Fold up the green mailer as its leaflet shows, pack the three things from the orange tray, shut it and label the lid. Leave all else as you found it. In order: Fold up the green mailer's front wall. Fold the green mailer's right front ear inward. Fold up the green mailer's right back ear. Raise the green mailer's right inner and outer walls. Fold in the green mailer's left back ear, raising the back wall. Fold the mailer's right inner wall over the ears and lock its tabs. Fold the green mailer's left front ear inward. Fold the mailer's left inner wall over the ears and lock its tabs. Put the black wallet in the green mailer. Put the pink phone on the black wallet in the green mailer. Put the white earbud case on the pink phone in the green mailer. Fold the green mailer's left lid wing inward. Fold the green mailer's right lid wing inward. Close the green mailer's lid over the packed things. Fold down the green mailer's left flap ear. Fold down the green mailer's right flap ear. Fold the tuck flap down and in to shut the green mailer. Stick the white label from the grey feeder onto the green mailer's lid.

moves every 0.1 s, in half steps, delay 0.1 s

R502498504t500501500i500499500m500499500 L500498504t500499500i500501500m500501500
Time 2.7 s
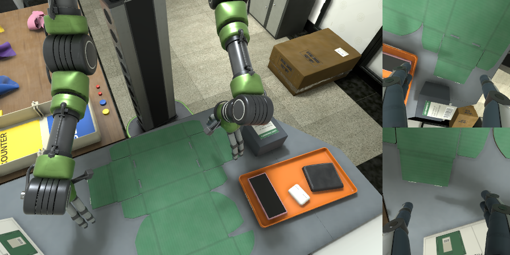C558 R420681300500600500557500418126t500425646i512574647m488574647e428605370 L529672348500600500443500582126t500575645i512426647m488426647e528586415

R503494488491498500500t500509500i500491500m500491500 L502498490491500500500t500491500i500509500m500509500
R505488464477494498500t500512500i500488500m500488500 L507496468479500497500t500488500i500512500m500512500
R511480446465490497500t500511499i500489499m500489499 L511496450467500496500t500489500i500511500m500511500
R517478439461488497500t500510499i500490499m500490499 L514494442462502494500t500489500i500511500m500511500
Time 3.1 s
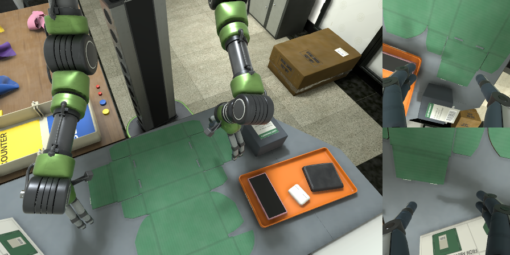C558 R420680295501600490559491420108t500437646i512562647m488562647e428606372 L530672343501600491443508582109t500564646i512438647m488438647e528587416

R526474439458486496500t500511500i500489500m500489500 L516494446460506495500t500489500i500511500m500511500
R535472443458486496500t500512500i500488500m500488500 L516490450461510497500t500489500i500511500m500511500
R556470460459484493500t500512500i500488500m500488500 L515490462463516498500t500489500i500511500m500511500
R581468479463484491500t500512500i500488500m500488500 L512488474465520497500t500489500i500511500m500511500
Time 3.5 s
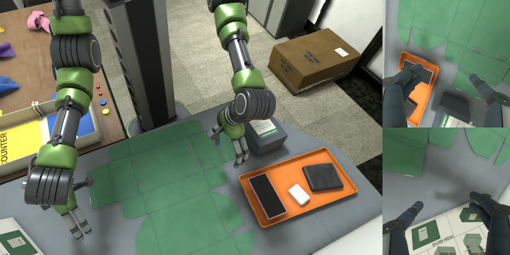C558 R426676284505594467565472430080t500450645i512548647m488548647e430609377 L533671333502595468447528580082t500550646i512451647m488451647e528592420

R602472508468484489500t500501500i500499500m500499500 L512490492470524497500t500489500i500511500m500511500
R617476535475484485500t500511500i500492500m500492500 L511490504471526496500t500496500i500503500m500503500
R621484557481484485500t500504500i500496500m500496500 L509492514476528496500t500483497i500513498m500513498
R620490569488482484500t500505500i500495500m500495500 L505494520478530495500t500496499i500503499m500503499
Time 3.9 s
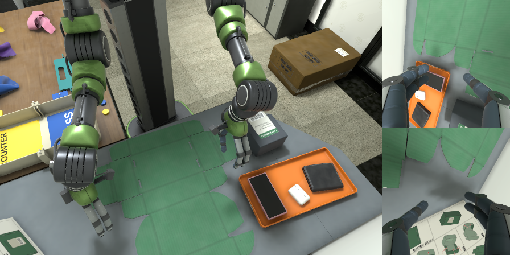C558 R442672286514588454569458441065t500459646i512541647m488541647e433613385 L534669331499589454458541581065t500541646i512459647m488459647e528598426

R615496578492482484500t500512498i500490499m500490499 L504496527480530494500t500484497i500514498m500514498
R612498584495482485500t500522495i500483497m500483497 L502498532480530494500t500506501i500497501m500497501
R608500590497482484500t500498500i500501500m500501500 L501500539482530495500
R602502597497482484500 L500502547484532494500
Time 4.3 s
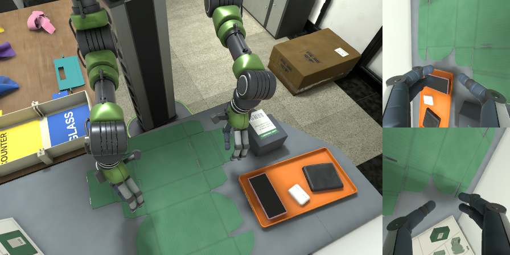C558 R465672301528583452570448451038t500474643i512529645m488529645e435618401 L535669336491582444476553581054t500536645i512465647m488465647e527607438

R598502601498482483500 L500502551483532493500
R593502606499482485500 L497504555483532493500t500501500
R589500610501480484500 L497504557485532492500
R583500613500480482500 L497504557485532492500
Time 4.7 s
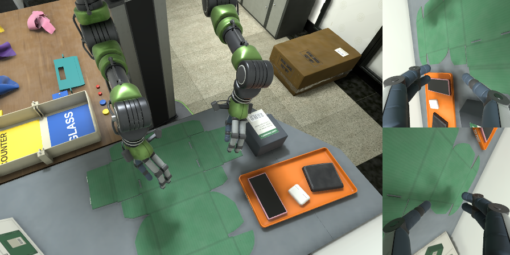C558 R481672318540580455570441459059t500462645i512538646m488538646e433621413 L534669345483577439494561579060t500539645i512462647m488462647e526613450

R578500616502480481500 L496504560484532490500
R573498618502480481500 L495504563486530489500
R566496623503478483500 L493504568486530489500
R559496627504478485500 L492502571488532488500
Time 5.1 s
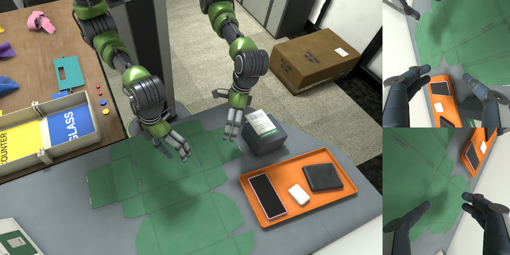C558 R495672338553575461568435466059t500461645i512538646m488538646e427622425 L533670355476573436512568573060t500539645i512462647m488462647e524618462

R554496630506478484500 L492504575488532488500
R549494629507480483500 L489504579490532489500
R535496605506484486500 L491504564493526490500
R520496564 L494502538
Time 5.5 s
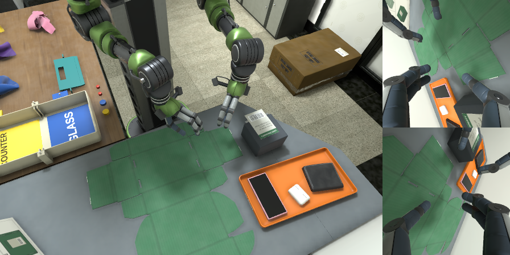C558 R504671360563571470566430472059t500461645i512538646m488538646e419621433 L532671367469571437530571564060t500539645i512462647m488462647e521621475

hold
R503500505502498499500 L499500503
hold
hold
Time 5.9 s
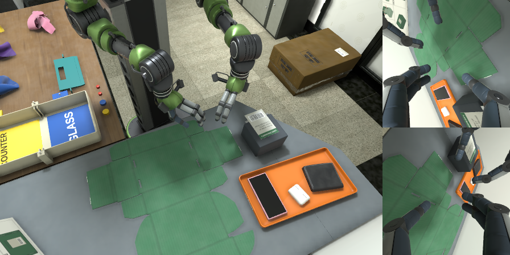C558 R505671363565571472565429472059t500461645i512538646m488538646e418621433 L531671369468571437532571563060t500539645i512462647m488462647e521621476

hold
hold
R498496505 L498498505
L498496505
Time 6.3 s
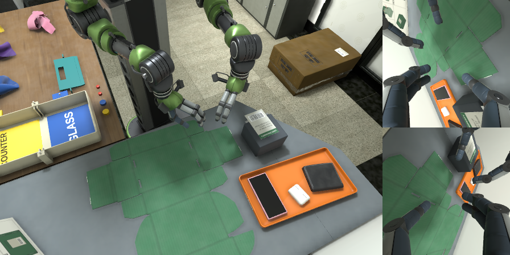C558 R505671363565571472565429472059t500461645i512538646m488538646e418621434 L531671369468571437532571563060t500539645i512462647m488462647e521621476

R497498504
L499498503
hold
R499498503
hold
B500499499
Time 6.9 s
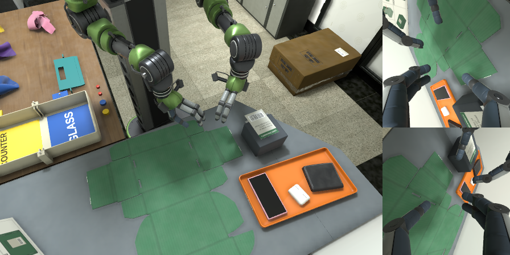C558 R505671363565571472565429472059t500461645i512538646m488538646e418621434 L531671369468571437532571563060t500539645i512462647m488462647e521621477

B503494490
B506485473
B510474456
B513467444
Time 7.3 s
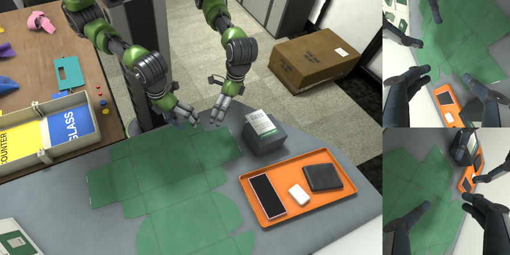C558 R497670358563571469564429469059t500461645i512538646m488538646e415621433 L524670363464570438535571561060t500539645i512462647m488462647e519621472

B514464439
B513465441
B511470450
B508480465
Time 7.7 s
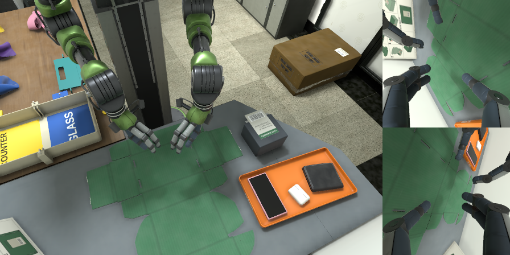C558 R463671337557571458556429457059t500461645i512538646m488538646e396621428 L490671337454571447547570554060t500539645i512462647m488462647e506621445

B503492484
hold
hold
hold
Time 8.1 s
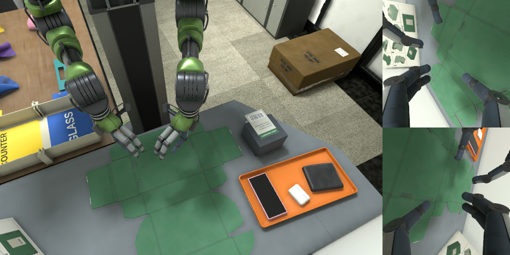C558 R459670338555571456556429456059t500461645i512538646m488538646e393621428 L486671336452571448548571552060t500539645i512462647m488462647e504621442

hold
hold
hold
hold
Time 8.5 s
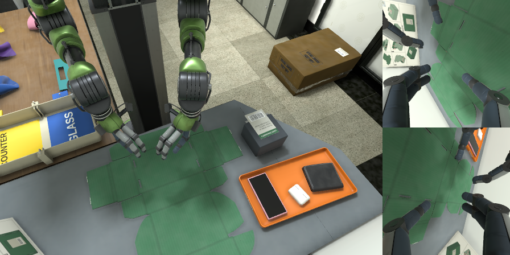C558 R458671336555571456555429456059t500461645i512538646m488538646e394621428 L486671335453571448548570552060t500539645i512462647m488462647e504621442

hold
hold
hold
hold
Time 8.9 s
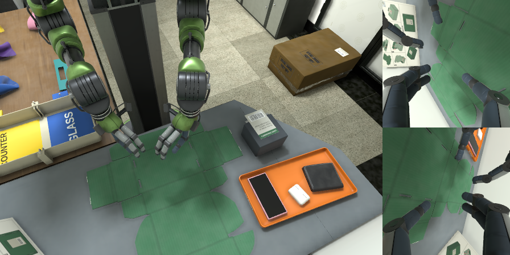C558 R459671337555571456555429456059t500461645i512538646m488538646e394621428 L486671336452571448548571552060t500539645i512462647m488462647e504621442

hold
R509542505 L509540505
R521582507500498500500 L520582510500498500500
R529612510500496500500 L529612515
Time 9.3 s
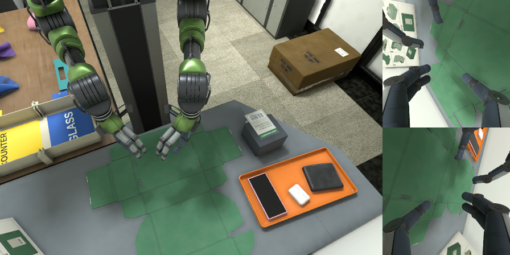C558 R460677337555571456555429456059t500461645i512538646m488538646e394621427 L487676336453571448548570553060t500539645i512462647m488462647e505621442

R529610510 L531612514500496500500
R520592510 L523592511
R512568507500498500500 L512568507
R504548505 L504548505
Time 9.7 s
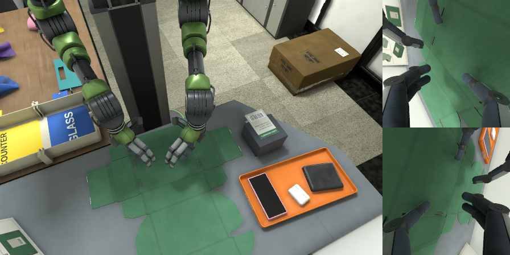C558 R464693338556571457556429457059t500461645i512538646m488538646e395621424 L492693338453571447547571553060t500539645i512462647m488462647e505621442

R499536503 L502536504
R497524504 L499524503
Rt500495501 Lt500504501
Rt500492502 Lt500507502
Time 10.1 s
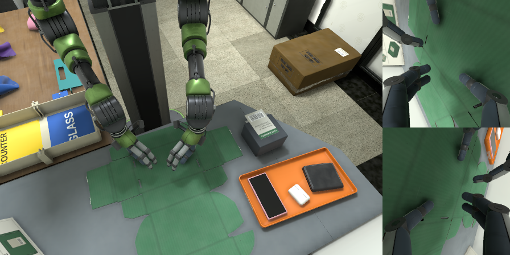C558 R464697339556571457557429458052t500469644i512538646m488538646e396621423 L492697338454571447547570553053t500532644i512462647m488462647e505621440

Rt500489502 Lt500510502
Rt500487502 Lt500512502
Rt500485502 Lt500514502
Rt500484502 Lt500516502
R496508497t500482502 L489508496t500517502
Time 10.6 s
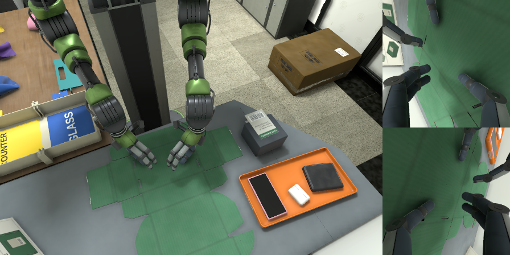C558 R464697339556571457557430457052t500468644i512538646m488538646e396621423 L492697338454571447547570554052t500532644i512462647m488462647e505621440

R487508495501502497500t500481502 L480508492499502503500t500518502
R476508492499504498500t500480502 L470510488499504503500t500519502
R466510490500504500500t500479501 L464512484t500519502
R463512489500504500500t500479501 L462514485499504503500t500519501
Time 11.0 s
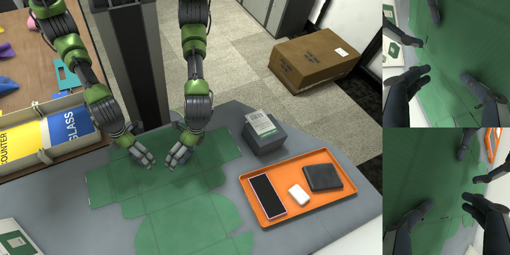C558 R462696338556570456556429457055t500466645i512538646m488538646e396621424 L489696337453571448548570553056t500535645i512462647m488462647e505620439

R464512491t500478500 L463514487499504503500t500519501
R473512495t500477500 L471516492t500519501
R483514497501502502500t500476500 Lt500520501
R489514501t500475500
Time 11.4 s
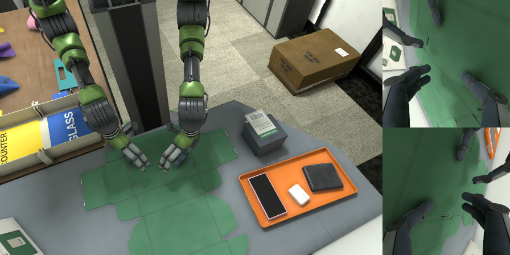C558 R458696336556570456555429456055t500466645i512538646m488538646e396621425 L486696335453571448549570552057t500537645i512462647m488462647e504620437

Rt500474500 Lt500521500
Rt500473499
Rt500473499 Lt500521500
R491504504t500472499 L492520502t500521500
R489480510501502502500t500471498 L497520504499498503500t500521500
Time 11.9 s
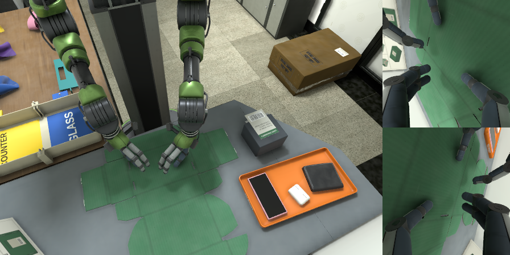C558 R458696336556570455554429456056t500465645i512538646m488538646e396621425 L486696335453571448549570552058t500538646i512462647m488462647e504620437

R491464531499510498500 L503522505t500522500
R496464566494522492500t500477498 L507524505499496503500
R504470596487534486500t500488498 L508524507
R511478615481544485500t500499500 L507522505t500525499
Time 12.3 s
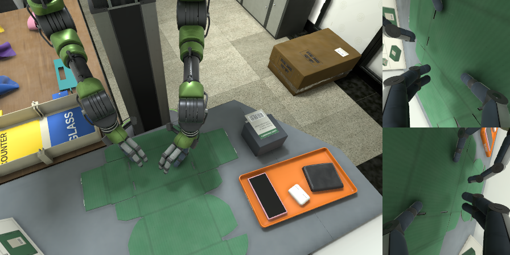C558 R457691343553568450549427453082t500439644i512538646m488538646e388619434 L486696335453571448548570553056t500536646i512462647m488462647e504620437

R513486618481546485500t500515502
R515500613481544485500t500521502 Lt500527499
R511508597482540486500t500518501 Lt500528499
R511512577486532489500t500511500 Lt500529499
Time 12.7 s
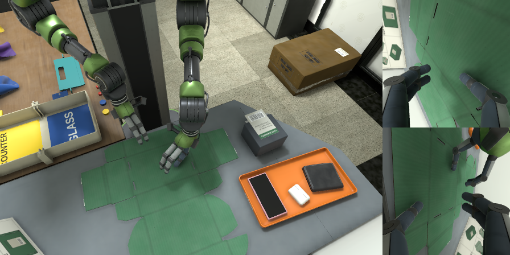C558 R459688360544559432533419451071t500450646i512538646m488538646e373616436 L486696335453571447547571552055t500534645i512462647m488462647e504620437

R507512561489526492500 Lt500530498
R509512551490522494500 Lt500531498
R508518540493518495500 Lt500532498
R506530526 Lt500533498
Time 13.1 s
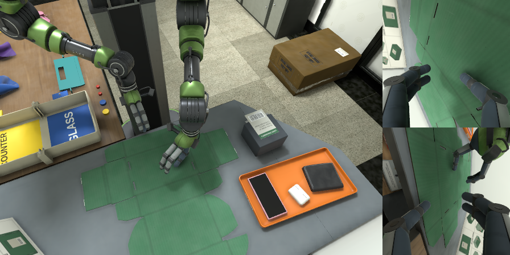C558 R460690373533550420519413454060t500461646i512538646m488538646e367615421 L486696335453571447547571553056t500535645i512462647m488462647e505620438

R505534506
R506524490 Lt500534497
R509512478501500502500 Lt500535497
R512504474
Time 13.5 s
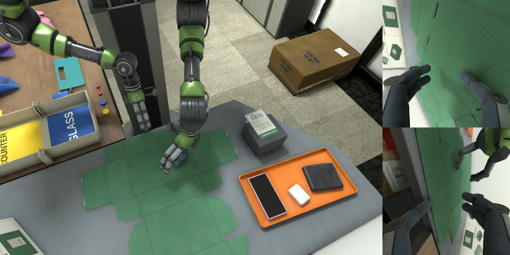C558 R460695374531548418516412455060t500461646i512538646m488538646e369616420 L486696335453571447547571553056t500536645i512462647m488462647e505620438

R510502475 Lt500535497
hold
Rt500499500 Lt500535496
R505500493
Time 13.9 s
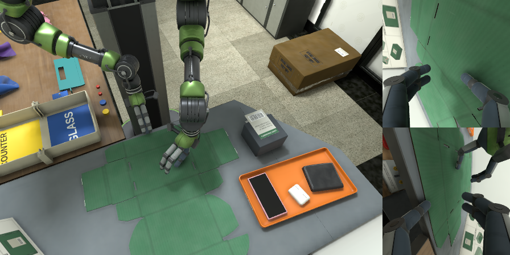C558 R461695372530549418517413454060t500461645i512538646m488538646e370617422 L487696335453570447547571552058t500537645i512462647m488462647e505620437

R505500493
R505498493
hold
hold
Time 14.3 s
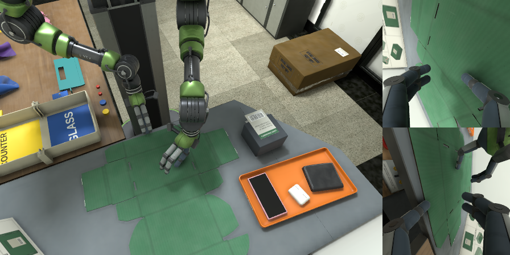C558 R461695371530549419517413454061t500459645i512538646m488538646e370617422 L486696335453570447547571552058t500538645i512462647m488462647e505620437

R505498496t500502500
hold
R505498496t500503500
R505498496
Rt500504500
R505496496
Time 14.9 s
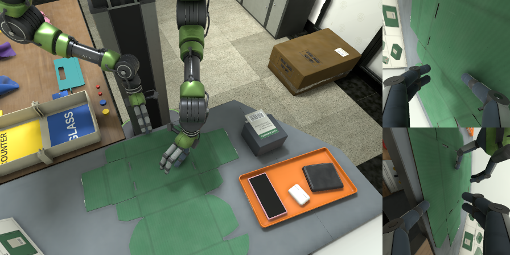C558 R461694371530549418517413454062t500459645i512538646m488538646e370617422 L486696334453570447547571552058t500538645i512462647m488462647e505620437

Rt500505500
R505496496
Rt500506500
R505496496
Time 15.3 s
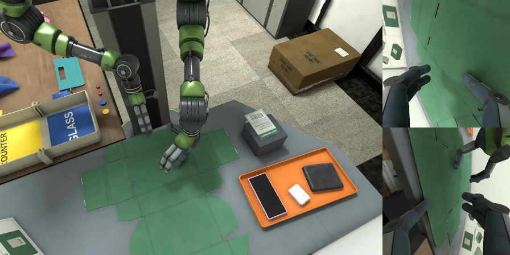C558 R461694371530549418517413454062t500459645i512538646m488538646e370617422 L486696334453570447547571552058t500538645i512462647m488462647e505620437

R505496496
R505492493t500506500
R505488493
R506480490
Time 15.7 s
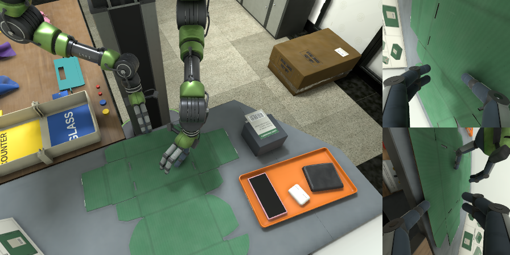C558 R461693371530549419517413454061t500459646i512538646m488538646e370616422 L486696334453570447547571552058t500538645i512462647m488462647e505620437

R506472486t500507499
R510462480
R513456472t500503500
R517452465t500497500
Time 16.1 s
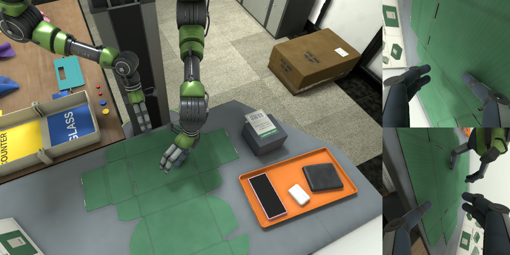C558 R462688369531549418517413454055t500465645i512538646m488538646e369616424 L486696334453570447547571552058t500538645i512462647m488462647e505620437

R511466477t500496500
R496496515
R486534545t500498500
R482564551
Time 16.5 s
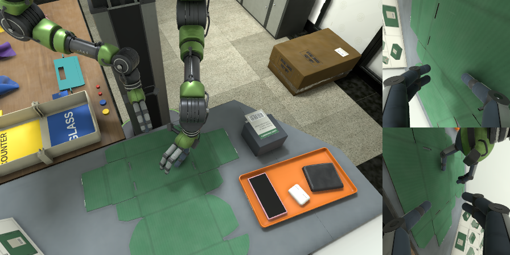C558 R463683368530549418517413454059t500462645i512538646m488538646e368616423 L486696334453570447547571552058t500538645i512462647m488462647e505620437

R488568535
R495548518
hold
hold
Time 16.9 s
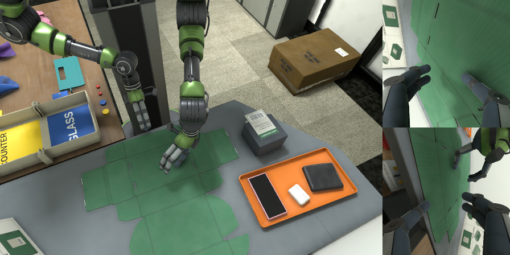C558 R460693374531548418517412455059t500461645i512538646m488538646e369616420 L486696334453570447547571552058t500538645i512462647m488462647e505620437

R502502499 Lt500533497
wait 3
R503502496
R505502493
R505504493
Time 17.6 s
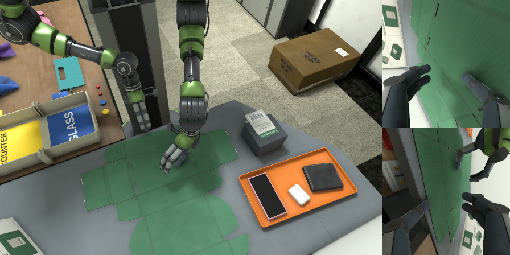C558 R460694374531549418517413454059t500461645i512538646m488538646e369616421 L486696334453570447547571552058t500538645i512462647m488462647e505620437

hold
R504502498
hold
hold
R504506498
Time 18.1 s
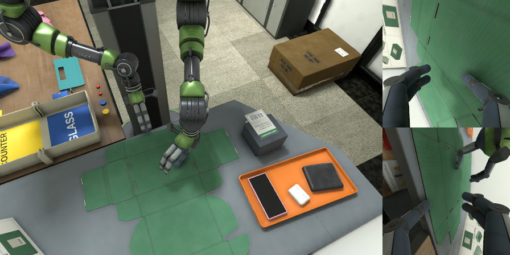C558 R461694373531549418517413454059t500461645i512538646m488538646e369616421 L486696334453570447547571552058t500538645i512462647m488462647e505620437

R507512497
R509512491
R510508484
R510504480
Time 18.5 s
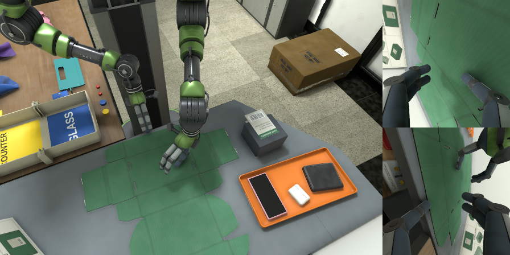C558 R462695372531549418517413454058t500462645i512538646m488538646e371617421 L486696334453570447547571552058t500538645i512462647m488462647e505620437

R509502478t500498501
R508502480
hold
R508504485
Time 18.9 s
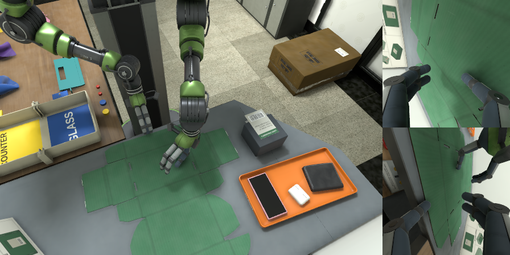C558 R462695371530550419517413453060t500461645i512538646m488538646e371617422 L487696334453570446547571552059t500538645i512462647m488462647e505620437

hold
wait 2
R507502488 Lt500532497
R507500488
R507500488t500499502
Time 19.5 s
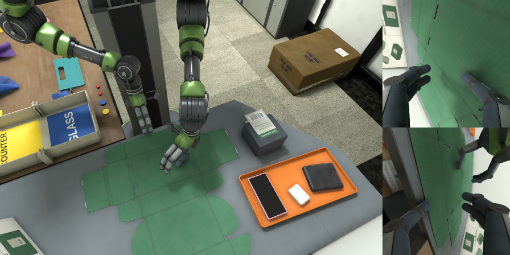C558 R462695371530551419518414453060t500460645i512538646m488538646e371617423 L487696334453570446547571552058t500538645i512462647m488462647e505620437

R507500488
R507500488t500501501
hold
R507500488
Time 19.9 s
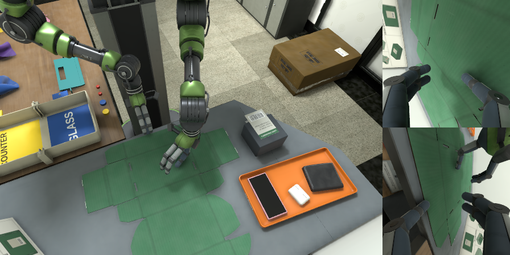C558 R462694371530550419518414453062t500458646i512538646m488538646e371617423 L487696334453570446548571552058t500538645i512462647m488462647e505620437

Rt500503500
hold
R508500489t500505500
hold
R506498490t500506500
Rt500507500
R506496490
Rt500508500
R508492489t500509500
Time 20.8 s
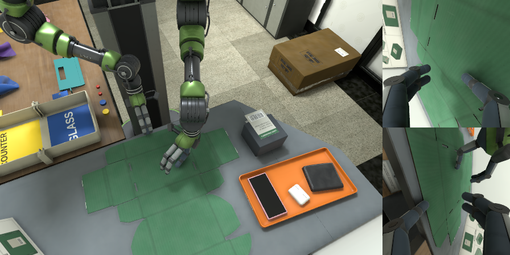C558 R462694370530550419518414453063t500457646i512538646m488538646e371617423 L487696334453570446548571552058t500538645i512462647m488462647e505620437

R508490489
R509482487t500510499 Lt500531498
R510476484t500511499
R512466479t500512499
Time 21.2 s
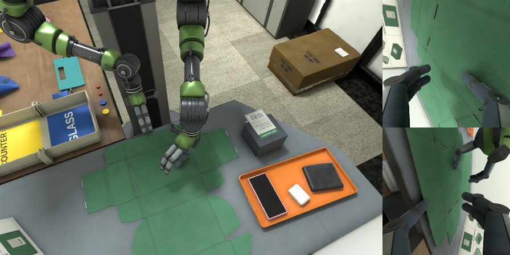C558 R462692370530550419518414453063t500458646i512538646m488538646e370617423 L487695334453570446548571552059t500538645i512462647m488462647e505620437

R516458472
R519452462t500512499
R517458463t500505500
R502482499t500495500
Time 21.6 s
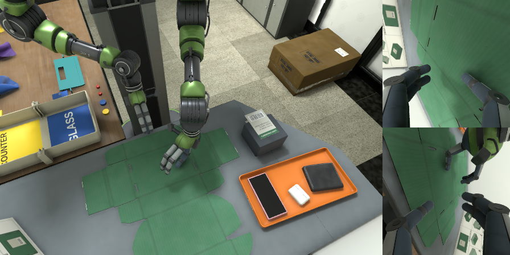C558 R464684365531549419517413454052t500468645i512538646m488538646e371617425 L487696334453570446548571552058t500538645i512462647m488462647e505620437

R485514538t500493500
R480550554t500494500
R482570546 L497524512503500501500
R490558525
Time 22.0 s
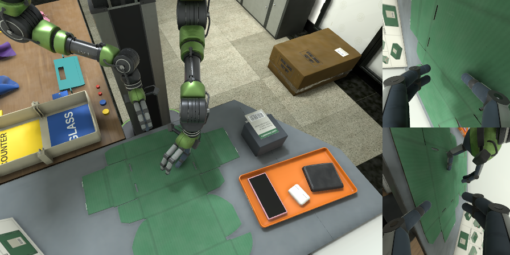C558 R462688371530549418517413454059t500462645i512538646m488538646e369616423 L487695334453570446548571552059t500538645i512462647m488462647e505620437

hold
hold
R501504502
hold
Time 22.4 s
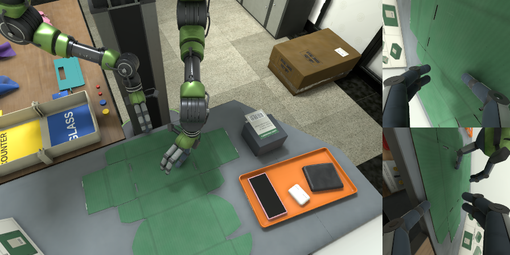C558 R461694373531549418517413454060t500461645i512538646m488538646e369616421 L487696334454571447548571552059t500538645i512462647m488462647e505620437

hold
R503504496500498500500 L498528514
R501508493 L498530514
R502512490500496500500 L499532516
R502512490500496500500 L499534516
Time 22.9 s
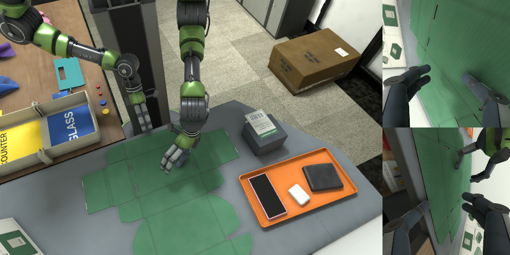C558 R461694373531549418517413455060t500461645i512538646m488538646e370616421 L487696334454571447548571552058t500538645i512462647m488462647e505620437

R501510493
Lt500533497
Rt500497501 Lt500534497
Rt500496501 Lt500535497
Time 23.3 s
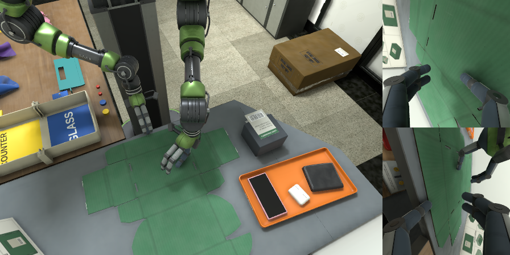C558 R462696372533549419518413455057t500464645i512538646m488538646e370617422 L488696335454571446548571552056t500535645i512462647m488462647e505620437

Rt500495501 Lt500536497
Rt500494501
R502502495t500493501 Lt500537497
R505504491
R505504487t500492501
R506504484
